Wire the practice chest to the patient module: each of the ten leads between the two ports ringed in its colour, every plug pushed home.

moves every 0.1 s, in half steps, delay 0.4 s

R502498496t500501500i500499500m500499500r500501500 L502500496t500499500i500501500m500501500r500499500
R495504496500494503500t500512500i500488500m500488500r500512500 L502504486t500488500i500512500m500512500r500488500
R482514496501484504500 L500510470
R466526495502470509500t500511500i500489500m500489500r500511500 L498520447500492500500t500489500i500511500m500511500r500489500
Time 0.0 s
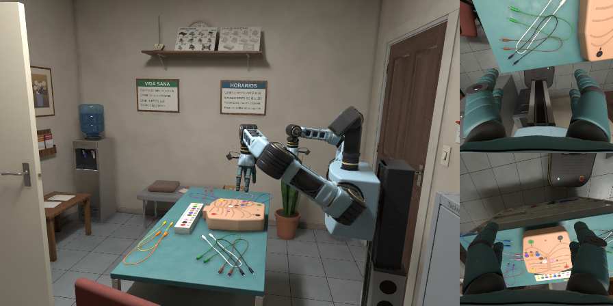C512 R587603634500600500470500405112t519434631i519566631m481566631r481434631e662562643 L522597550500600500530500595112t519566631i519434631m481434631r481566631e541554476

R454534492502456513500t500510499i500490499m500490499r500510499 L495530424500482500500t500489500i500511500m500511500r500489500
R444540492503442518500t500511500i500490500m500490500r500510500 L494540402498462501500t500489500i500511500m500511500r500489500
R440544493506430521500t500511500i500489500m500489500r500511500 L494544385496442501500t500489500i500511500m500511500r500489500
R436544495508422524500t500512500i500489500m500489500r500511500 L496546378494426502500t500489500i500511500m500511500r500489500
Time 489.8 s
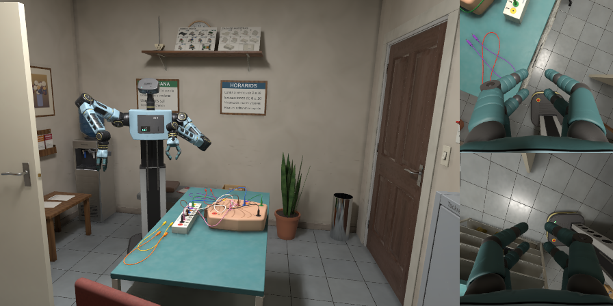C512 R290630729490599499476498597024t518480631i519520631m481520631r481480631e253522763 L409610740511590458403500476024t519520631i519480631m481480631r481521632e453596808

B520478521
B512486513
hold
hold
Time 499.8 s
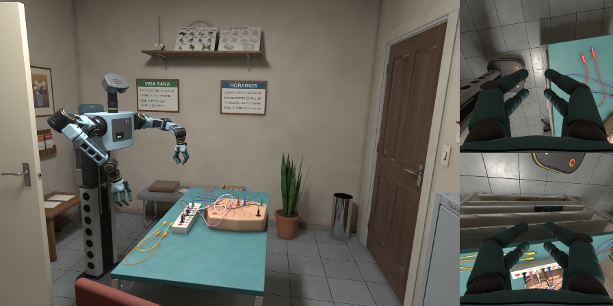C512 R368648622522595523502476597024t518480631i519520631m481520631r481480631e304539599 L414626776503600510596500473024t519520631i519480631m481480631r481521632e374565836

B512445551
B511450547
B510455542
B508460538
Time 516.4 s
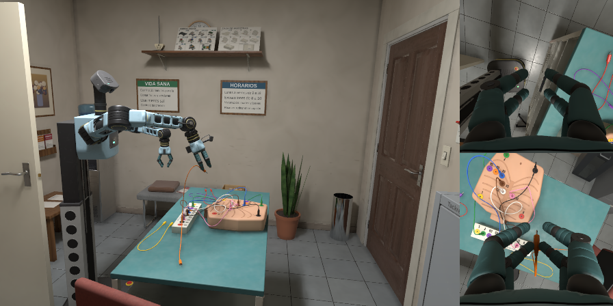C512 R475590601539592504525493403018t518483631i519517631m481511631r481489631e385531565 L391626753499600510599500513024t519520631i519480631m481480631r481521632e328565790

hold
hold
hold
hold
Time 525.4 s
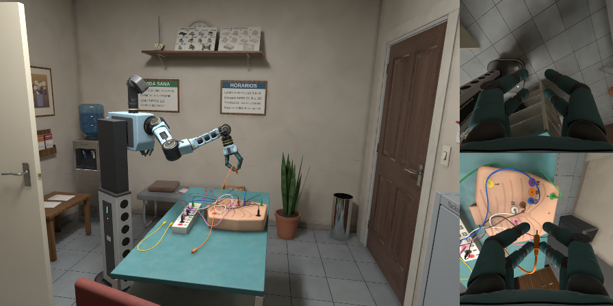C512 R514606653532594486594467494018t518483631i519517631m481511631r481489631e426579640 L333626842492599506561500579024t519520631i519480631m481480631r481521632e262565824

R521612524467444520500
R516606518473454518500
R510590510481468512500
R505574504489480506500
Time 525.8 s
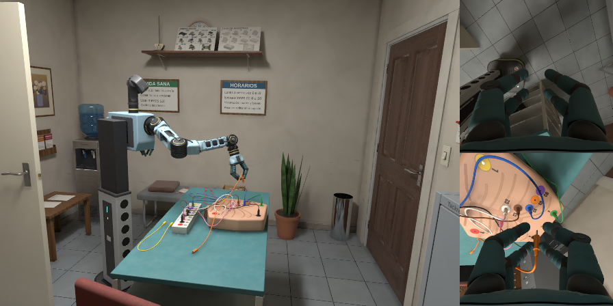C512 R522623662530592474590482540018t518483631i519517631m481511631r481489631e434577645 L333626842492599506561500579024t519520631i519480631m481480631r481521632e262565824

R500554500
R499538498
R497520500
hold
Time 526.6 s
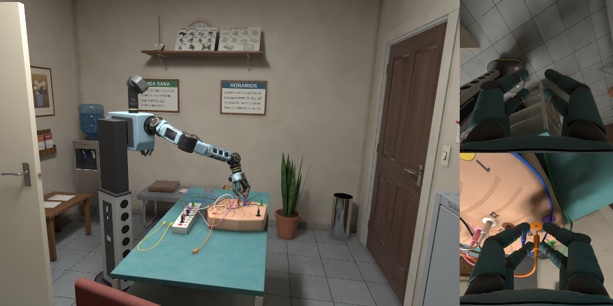C512 R526648665529590467576500565018t518483631i519517631m481511631r481489631e445571652 L333626842492599506561500579024t519520631i519480631m481480631r481521632e262565824

hold
R497498500
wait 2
R497500500500500503500
R497506500498500504500e513488510
R499508498498500504500e518486514
R500510497497500502500e514486512
R498508497e508490507
R496508498e506496505
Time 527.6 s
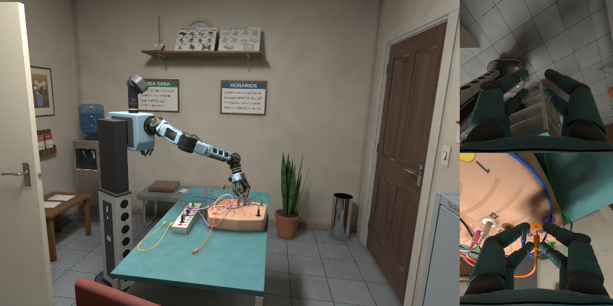C512 R525648665529590467576500565018t518483631i519517631m481511631r481489631e445571652 L333626842492600506561500579024t519520631i519480631m481480631r481521632e262565824

R496506498
R497506500
R499504498
hold
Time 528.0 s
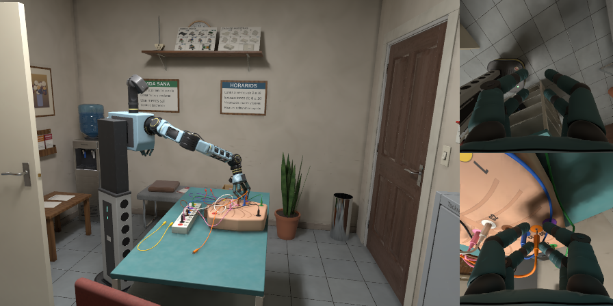C512 R526650665527590465576503565018t518483631i519517631m481511631r481489631e448569654 L333626842492600506561500579024t519520631i519480631m481480631r481521632e262565824

R497502500
hold
hold
hold
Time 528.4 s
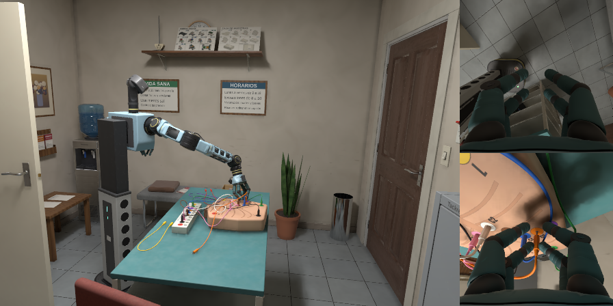C512 R526652665527590465576503565018t518483631i519517631m481511631r481489631e448568655 L333626842492600506561500579024t519520631i519480631m481480631r481521632e262565824

R499502498
R500506497
R499508496
R499510496
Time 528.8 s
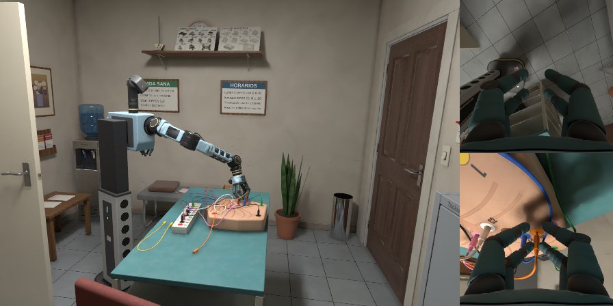C512 R525652665527590465576503565018t518483631i519517631m481511631r481489631e448568655 L332626842492600506561500579024t519520631i519480631m481480631r481521632e262565824

R498512497503500500500
R499512496
hold
hold
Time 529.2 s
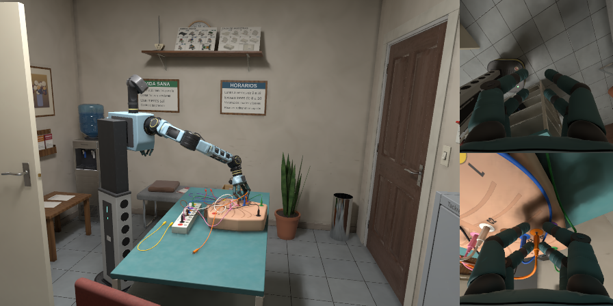C512 R526652664527590465576503565018t518483631i519517631m481511631r481489631e449569655 L332626842492600506561500579024t519520631i519480631m481480631r481521632e262565824

hold
hold
hold
R499504498t500497500i500503500m500511500r500489500
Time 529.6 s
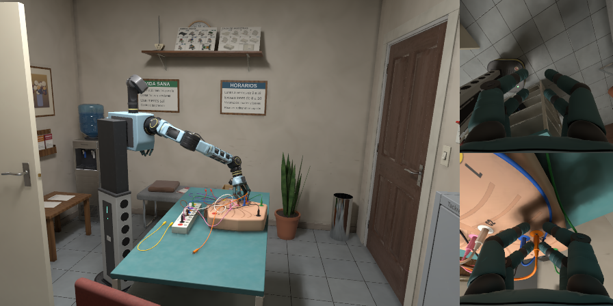C512 R526653664527590466576502565018t518483631i519517631m481511630r481489631e449569656 L332626842492600506561500579024t519520631i519480631m481480631r481521632e262565824

R499500498i500504500m500512500r500487500
R499498498i500505501m500513501r500486501
R499494498m500508501r500494500
R498490497505500504500i500505501m500501500r500500501
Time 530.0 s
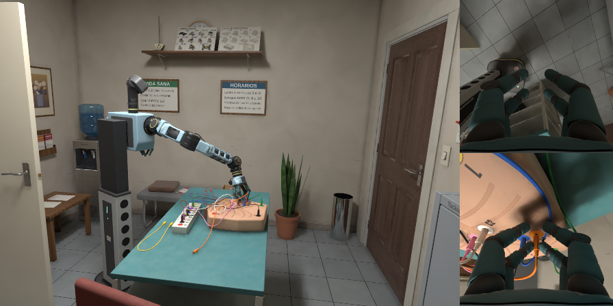C512 R526653664527590466576502565018t518483631i519517631m481511630r481489631e449569656 L332627842492600506561500579024t519520631i519480631m481480631r481521632e262566824

R498484497509500508500m500498500r500503500
R499482496513500510500i500501500m500497500
R499482496514500512500i500499500
R499482496514500512500i500498500
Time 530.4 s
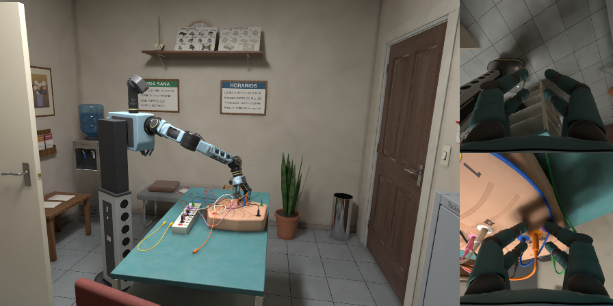C512 R526653664527590466576502565024t518480631i519520631m481523631r481477631e449569655 L333626842492599506561500579024t519520631i519480631m481480631r481521632e262565824

R500484497513500510500
R499488498509500508500
R499492498505500504500
R497496500
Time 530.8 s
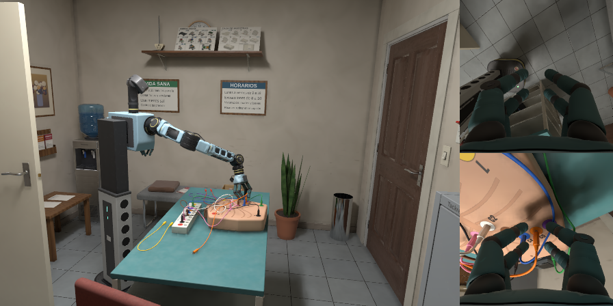C512 R526651664521594473575502566025t518480631i519522631m481521631r481480631e448569655 L333626842492600506561500579024t519520631i519480631m481480631r481521632e262565824

hold
hold
Rt500503500i500496500m500486498r500514498
hold
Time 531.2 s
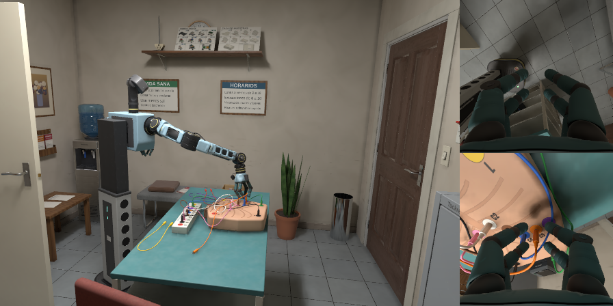C512 R526649664516596478575502566024t518480631i519520631m481520631r481480631e449569655 L333626842492599506561500579024t519520631i519480631m481480631r481521632e262565824

Ri500497500m500486497r500514497
Rm500490498r500510497
Rr500515495
Rm500493498
Rm500492497
Rm500486493
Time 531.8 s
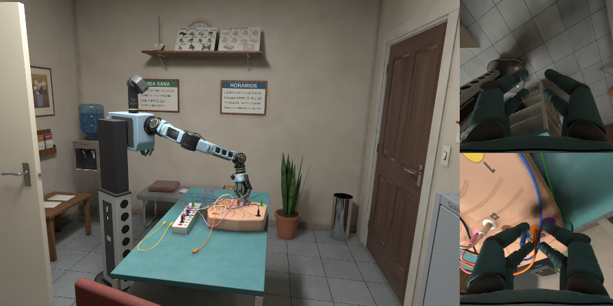C512 R526649664516596478575502566018t518483631i519517631m481510630r481489630e449569655 L333626842492599506561500579024t519520631i519480631m481480631r481521632e262565824

Rm500482491
hold
Rr500513494
hold
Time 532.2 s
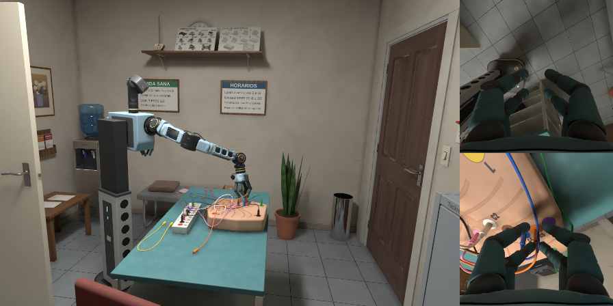C512 R526649664516596478575502566018t518483631i519517631m481510631r481492630e449569655 L333626842492600506561500579024t519520631i519480631m481480631r481521632e262565824

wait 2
R496500498
R496506498
R496512498
R498518497
R499522496
R501526494
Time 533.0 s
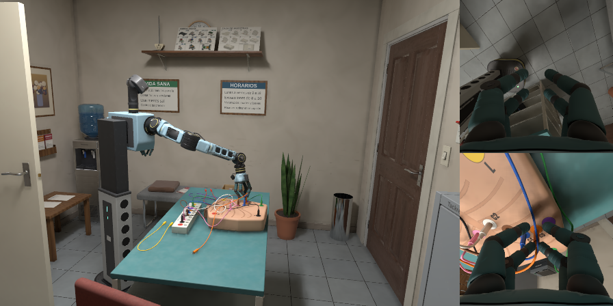C512 R526649664516596478575502566018t518483631i519517631m481509630r481492631e448569655 L333626842492600506561500579024t519520631i519480631m481480631r481521632e262565824

R501530494
Rm500486493r500515493
Rm500485493r500515494
hold
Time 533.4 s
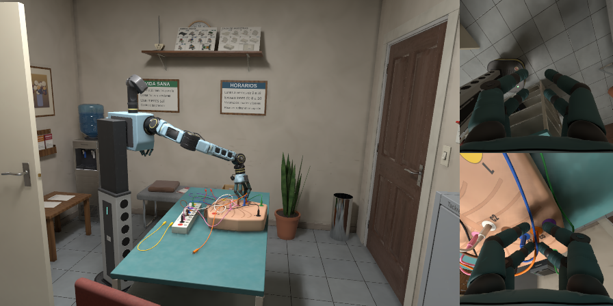C512 R526650664517596478575502566018t518483631i519517631m481507629r481491631e449570656 L332627842492600506561500579024t519520631i519480631m481480631r481521632e262565824

hold
R498508494501500502500t500493500i500507500m500521503r500484500e500490497
R498500497500500500500m500524503r500481500e501480494
R497500500m500526502r500479500e502482496
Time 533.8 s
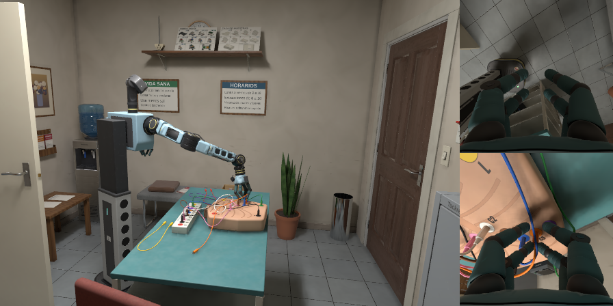C512 R526652664518596477575502566018t518483631i519517631m481507629r481490631e449571657 L332627842493600506561500579024t519520631i519480631m481480631r481521632e262565824

R500492503m500512501r500490500
R496490501m500500499r500499500
R493486500m500495500r500504500
R491480502m500495500
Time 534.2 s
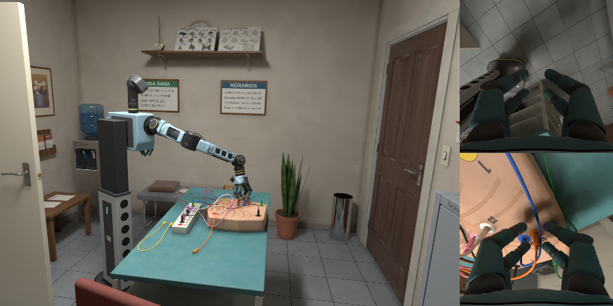C512 R527652663518596477575502566029t518477631i519522631m481522631r481478631e449569657 L333627842492600506561500579024t519520631i519480631m481480631r481521632e262566824

R492470506
R488456511
R485442514
R484428512
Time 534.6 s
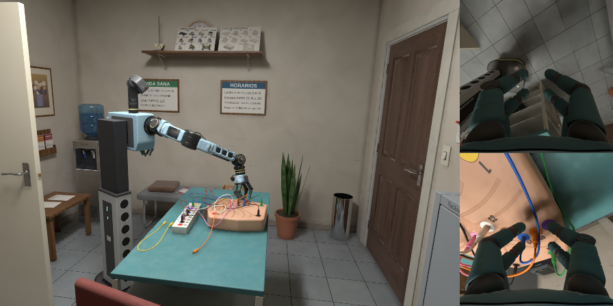C512 R526651664518596477575502566032t518476631i519524631m481527631r481474631e449568656 L332626842492600506561500579024t519520631i519480631m481480631r481521632e262565824

R486418511
R489414508
R491420504
R494444502
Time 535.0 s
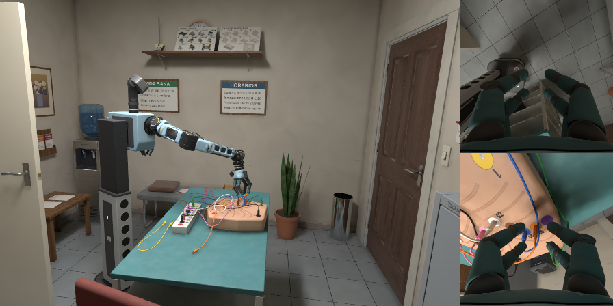C512 R525643666518596477575502566032t518476631i519524631m481525631r481475631e447568653 L333626842492599506561500579024t519520631i519480631m481480631r481521632e262565824

hold
hold
R498498501
hold
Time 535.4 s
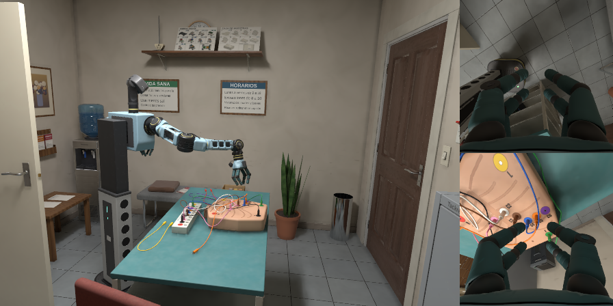C512 R523628667518596477575501566032t518476631i519524631m481525631r481475631e443570650 L333626842492600506561500579024t519520631i519480631m481480631r481521632e262565824

hold
Re498516504
Re494538509
Re493558518
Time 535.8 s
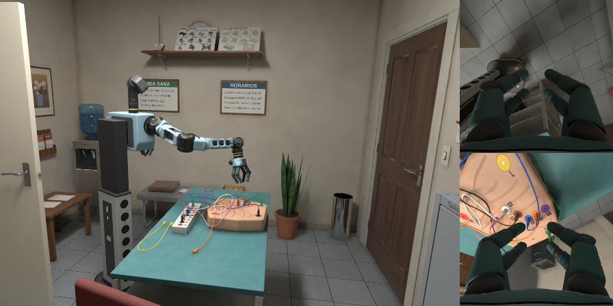C512 R523627667518596477575502566032t518476631i519524631m481525631r481475631e443570650 L333626842492599506561500579024t519520631i519480631m481480631r481521632e262565824

Re492568526
Re493572535
Re494572542
Re495570551
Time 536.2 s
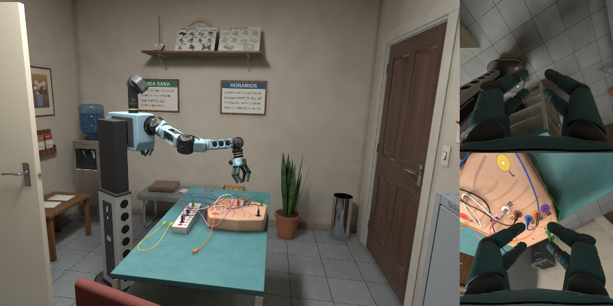C512 R523627667518596477575502566032t518476631i519524631m481525631r481475631e443572650 L333626842492600506561500579024t519520631i519480631m481480631r481521632e262565824

Re497564557
Re499560563
Re500554567
Re501548572
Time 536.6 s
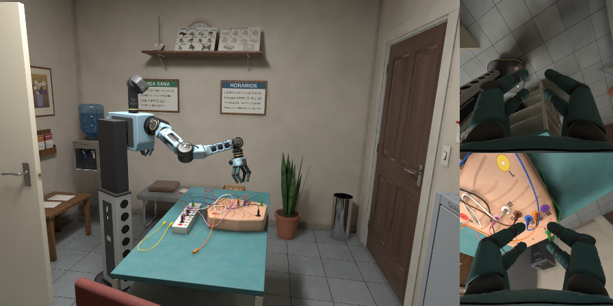C512 R523627667517596478575502566032t518476631i519524631m481525631r481475631e441585656 L333626842492599506561500579024t519520631i519480631m481480631r481521632e262565824

Re503540575
Re506532578
Re508526581
Re508518584
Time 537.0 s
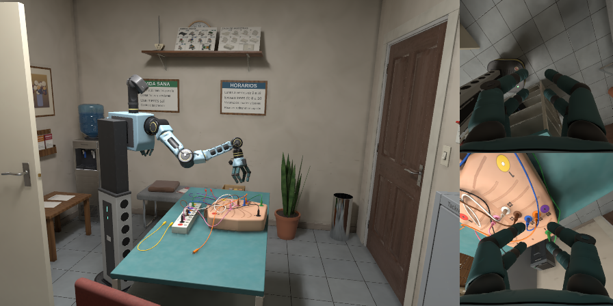C512 R523627668518596478575501566032t518476631i519524631m481525631r481475631e441596666 L333626842492599506561500579024t519520631i519480631m481480631r481521632e262565824

Re509512586
Re511502584
Re513496585
Re513486585
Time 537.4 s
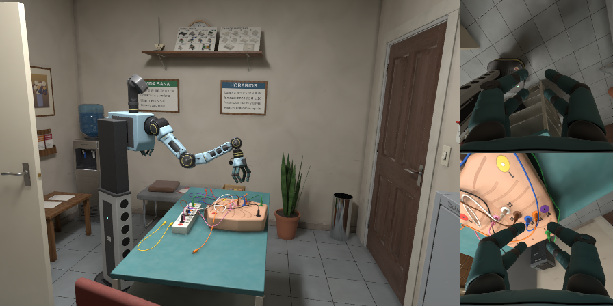C512 R523627668517596478575501566032t518476631i519524631m481525631r481475631e442602680 L333626842492599506561500579024t519520631i519480631m481480631r481521632e262565824

Re515478584
Re517470582
Re517462580
R494498495497498502500t500504500i500496500m500495500r500504500e515464566
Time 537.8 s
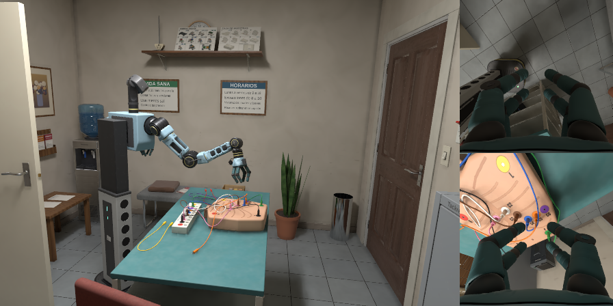C512 R523627668518596478575501566032t518476631i519524631m481525631r481476631e444603695 L333626842492599506561500579024t519520631i519480631m481480631r481521632e262565824

R486496491495490506500e507478537
R474494485492482513500
R466492481491472522500t500505498i500490497m500491497r500508498
R458488477490462530500t500501500i500499500m500499500r500501500e501504484
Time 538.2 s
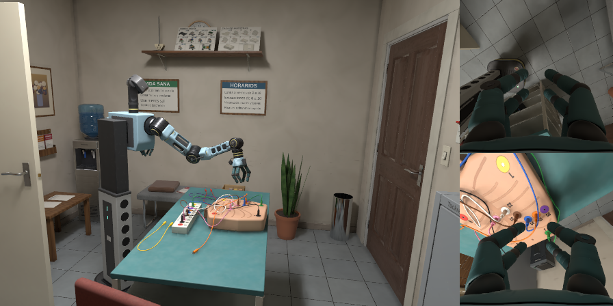C512 R523627668518596478575501566032t518476631i519524631m481525631r481476631e447598710 L333626842492599506561500579024t519520631i519480631m481480631r481521632e262565824

R452486473490450540500e506500481
R451484474492444546500r500498501e510490487
R450484473494440549500e516480498
R452484473498438551500e520470507
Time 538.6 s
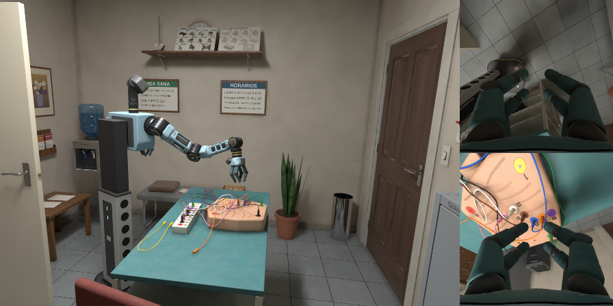C512 R518626666512596476565511575020t518482630i519517630m481518630r481481630e448596714 L332626842492600506561500579024t519520631i519480631m481480631r481521632e262565824

R455484473502438553500e523464510
R457484472505438554500e524460509
R458482471508440554500e523458508
R460482473512442553500e522458506
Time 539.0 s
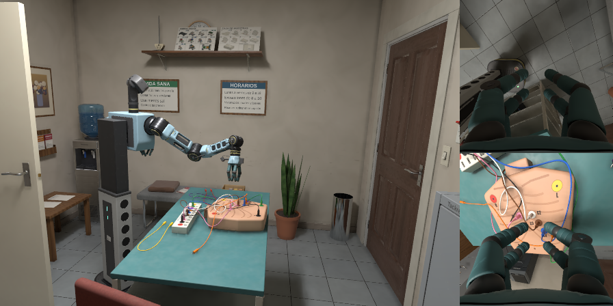C512 R510623661494596472531528591022t518481631i519519631m481519631r481480631e449595712 L333626842492600506561500579024t519520631i519480631m481480631r481521632e262565824

R462484473513446550500e521462504
R464486475515452546500e518464504
R466488478514458539500e515466506
R471490482512466533500e512468506
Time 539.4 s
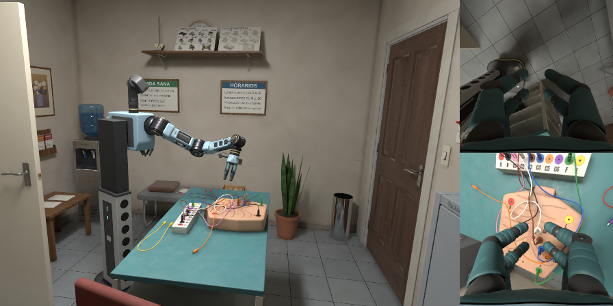C512 R502620656474592470485527595023t518481631i519519631m481519631r481480631e453589713 L333626842492600506561500579024t519520631i519480631m481480631r481521632e262565824

R475492484510478523500e513462510
R477492482506488518500e522402526
R484496492504490512500e525384526
Re514410519
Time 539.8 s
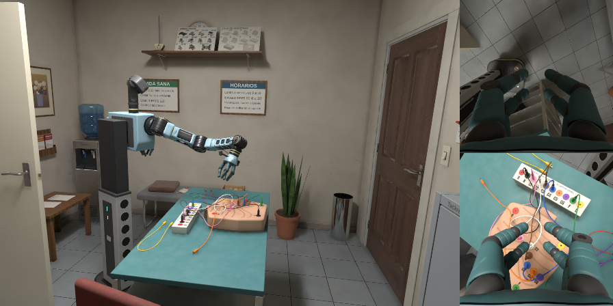C512 R496618653460586468456512589023t518481631i519519631m481519631r481480631e457582714 L333626842492600506561500579024t519520631i519480631m481480631r481521632e262565824

R498498504501494502500
hold
hold
R499500498
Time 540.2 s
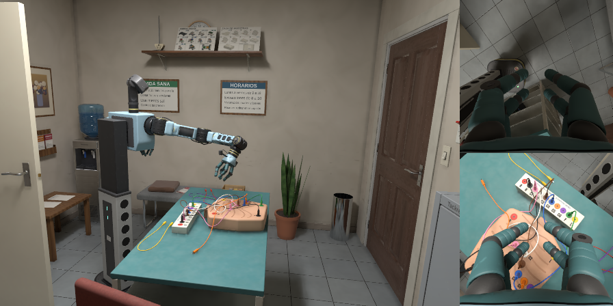C512 R492617650453582468445500583023t518481631i519519631m481519631r481480631e460568717 L333626842492599506561500579024t519520631i519480631m481480631r481521632e262565824

hold
B499500500
B495497500
B487492501
B477487502
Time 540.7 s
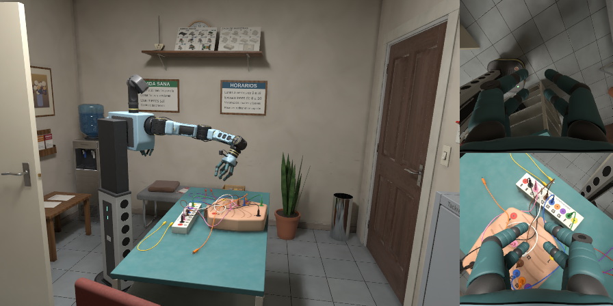C512 R492617650453582468443500582023t518481631i519519631m481519631r481480631e461563718 L333626842492600506561500579024t519520631i519480631m481480631r481521632e262565824

B468483502
B460478503
B453474503
B448471504
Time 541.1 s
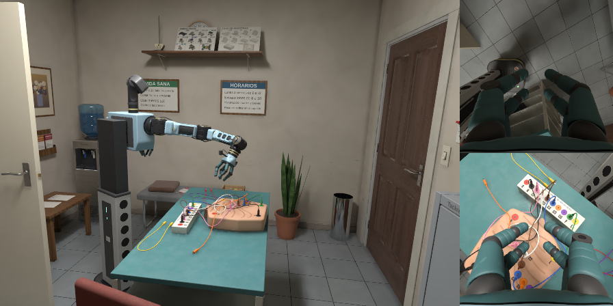C512 R492617648453582467443501582023t518481631i519519631m481519631r481480631e460563716 L332627839492600506561500579024t519520631i519480631m481480631r481521632e261565821

B444469504
B442467504
B440467504
B440467504
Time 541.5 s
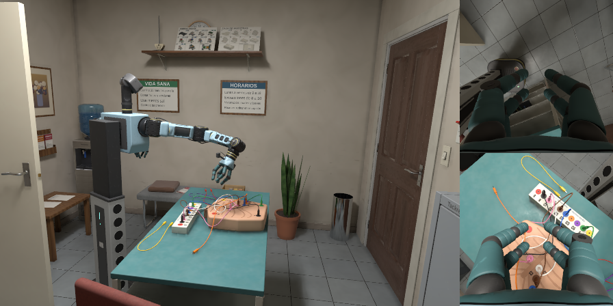C512 R489617628453582467442500582023t518481631i519519631m481519631r481480631e458563698 L327626817492600506560500580024t519520631i519480631m481480631r481521632e257565802

B442468504
B445469504
B449472504
B455475503
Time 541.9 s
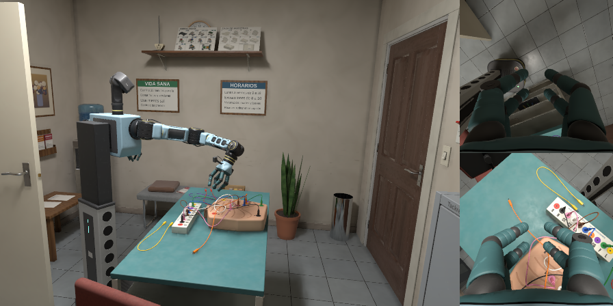C512 R486617601454582467441500581023t518481631i519519631m481519631r481480631e454563672 L322626789492599506559500581024t519520631i519480631m481480631r481521632e252565773

B462479502
B470483502
B478488502
B488493501
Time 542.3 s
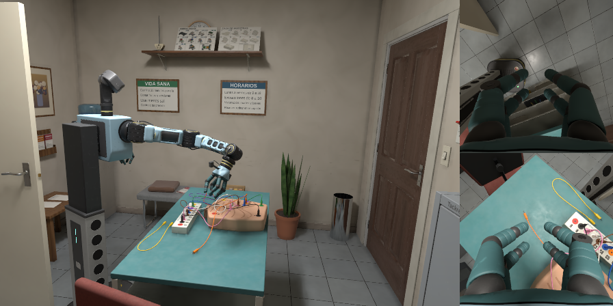C512 R483617576454582466440500580023t518481631i519519631m481519631r481480631e450563646 L317626762492599506558500581024t519520631i519480631m481480631r481521632e248565745

hold
hold
B500500500
R497506500e502506499 L497506500e500508500
